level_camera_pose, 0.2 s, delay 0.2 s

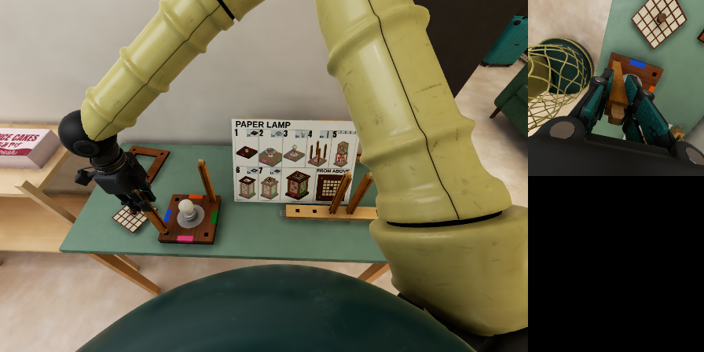R -319 520 327, 1 100 0, 3 0 100, 19. Base. Head -15 52. Camera 745, 0 78 62, 100 0 0
R420630332501600500503500600019 B500500500 E500500

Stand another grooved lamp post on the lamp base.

R420631332501600500503500600000
